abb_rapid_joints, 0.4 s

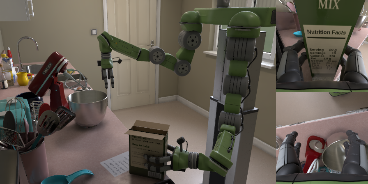R joints 16 16 88 11 109 155 15, 548 -347 213, -4 -7 -100, 16 98 -8, 126, tips 18 -74 147, 18 74 147, -18 74 147, -18 -74 147. L joints 40 10 3 79 116 -100 34, 579 290 87, 73 -68 -9, -68 -73 0, 52, tips 18 34 146, 18 -34 146, -18 -34 146, -18 34 146. Torso joints 780. Camera 948 1015 619, -38 -87 -32, -91 40 0
T_ROB_R: MoveAbsJ [15.5,15.6,88.4,10.8,108.7,155.3,15.2], vmax, fine, tool0;
T_ROB_R: g_MoveTo 126.1;
T_ROB_R: Set_thumb [18.4,-73.8,146.7];
T_ROB_R: Set_index [18.4,73.7,146.7];
T_ROB_R: Set_middle [-18.4,73.7,146.7];
T_ROB_R: Set_ring [-18.4,-73.7,146.7];
T_ROB_L: MoveAbsJ [39.9,10.5,2.6,79.1,115.7,-100.1,33.5], vmax, fine, tool0;
T_ROB_L: g_MoveTo 52.4;
T_ROB_L: Set_thumb [18.4,34.3,146.5];
T_ROB_L: Set_index [18.4,-34.1,146.4];
T_ROB_L: Set_middle [-18.4,-34.1,146.4];
T_ROB_L: Set_ring [-18.4,34.3,146.3];
Set_torso [779.7];

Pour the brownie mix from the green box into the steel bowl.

T_ROB_R: MoveAbsJ [15.5,15.7,88.4,10.8,108.7,155.3,15.2], vmax, fine, tool0;
T_ROB_R: Set_index [18.4,73.6,146.7];
T_ROB_R: Set_middle [-18.4,73.6,146.7];
T_ROB_L: MoveAbsJ [39.9,10.5,2.6,79.1,115.7,-100.2,33.5], vmax, fine, tool0;
T_ROB_L: g_MoveTo 41.7;
T_ROB_L: Set_thumb [18.4,31.8,146.6];
T_ROB_L: Set_index [18.4,-26.0,146.5];
T_ROB_L: Set_middle [-18.4,-26.0,146.5];
T_ROB_L: Set_ring [-18.4,33.0,146.4];
